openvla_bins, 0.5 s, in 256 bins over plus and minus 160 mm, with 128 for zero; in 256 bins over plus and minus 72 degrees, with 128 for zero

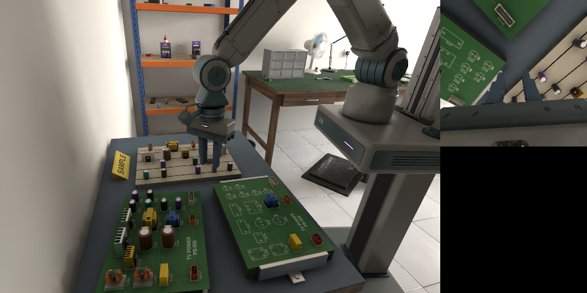R -26 38 655, -3 89 45, -86 -25 44, 27. Camera 423, 4 -89 -45

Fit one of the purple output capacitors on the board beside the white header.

45 107 171 126 173 151 62
